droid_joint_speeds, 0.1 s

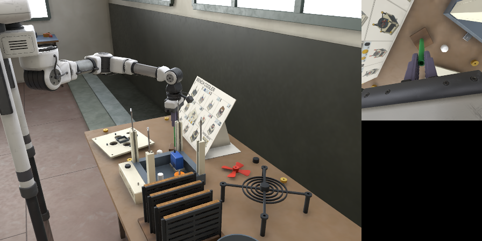R joints -47 86 96 99 95 85 -5, 757 -22 133, 0 0 -100, -73 -68 0, 12. Torso joints 690. Base. Camera 231 -1260 725, 38 84 -40, 91 -42 -2

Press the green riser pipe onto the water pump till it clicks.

[0.00, 0.03, -0.03, 0.01, -0.04, 0.03, 0.00, 1.00, 0.000, 0.000, 0.000, 0.00]
